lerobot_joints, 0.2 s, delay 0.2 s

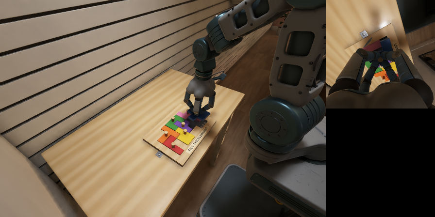R joints -56 71 3 134 0 43 -127, 416 66 846, 0 1 -100, -37 93 1, 9, tips 0 -14 157, 13 0 158, 0 14 157, -15 0 157. Torso joints 522. Camera 176 522 1302, 52 -53 -67, -73 -68 -3
{"j1.pos": -55.6, "j2.pos": 71.0, "j3.pos": 3.4, "j4.pos": 133.8, "j5.pos": -0.4, "j6.pos": 43.0, "j7.pos": -126.9, "grip.pos": 6, "thumb_x.pos": 0.0, "thumb_y.pos": -13.9, "thumb_z.pos": 156.8, "index_x.pos": 13.1, "index_y.pos": 0.0, "index_z.pos": 157.5, "middle_x.pos": 0.0, "middle_y.pos": 14.5, "middle_z.pos": 156.7, "ring_x.pos": -15.3, "ring_y.pos": 0.0, "ring_z.pos": 157.1, "t1.pos": 522.4}

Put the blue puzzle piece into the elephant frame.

{"j1.pos": -55.4, "j2.pos": 69.3, "j3.pos": 8.0, "j4.pos": 135.8, "j5.pos": -0.2, "j6.pos": 36.4, "j7.pos": -131.4, "grip.pos": 0, "thumb_x.pos": 0.0, "thumb_y.pos": 2.7, "thumb_z.pos": 147.6, "index_x.pos": -14.0, "index_y.pos": 0.0, "index_z.pos": 140.6, "middle_x.pos": 0.0, "middle_y.pos": -9.8, "middle_z.pos": 141.3, "ring_x.pos": 11.0, "ring_y.pos": 0.0, "ring_z.pos": 141.3, "t1.pos": 522.4}
